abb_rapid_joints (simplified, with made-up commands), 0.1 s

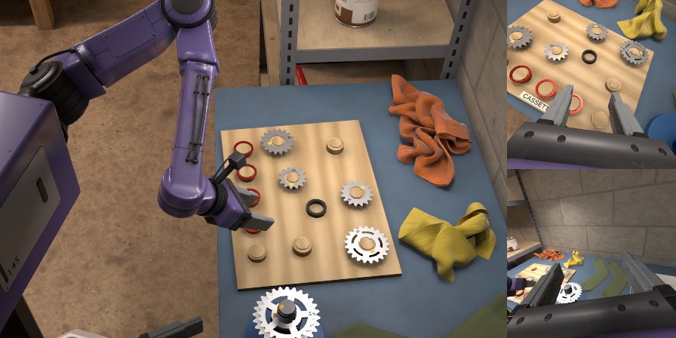R joints 132 88 56 136 -108 -11 -156, 505 -168 356, 73 68 -7, 69 -72 9, 94. L joints 119 46 46 135 18 110 98, 450 255 110, 53 48 -70, 68 -74 1, 58. Torso joints 766. Base. Camera 673 -536 1210, -18 62 -76, 96 28 0
T_ROB_R: MoveAbsJ [131.6,88.2,55.9,135.7,-107.9,-10.7,-156.0], v10, fine, tool0;
T_ROB_R: g_MoveTo 94.0;
T_ROB_L: MoveAbsJ [119.2,46.1,46.2,135.2,17.8,109.7,98.5], v10, fine, tool0;
T_ROB_L: g_MoveTo 58.0;
Set_torso [766.3];
Set_base [0.0,0.0,0.0];

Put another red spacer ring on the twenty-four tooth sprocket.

T_ROB_R: MoveAbsJ [131.6,88.2,55.8,135.5,-107.3,-10.6,-156.6], v10, fine, tool0;
T_ROB_L: MoveAbsJ [116.2,49.4,41.5,135.7,13.3,108.3,101.8], v300, fine, tool0;
Set_base [0.1,0.0,0.0];
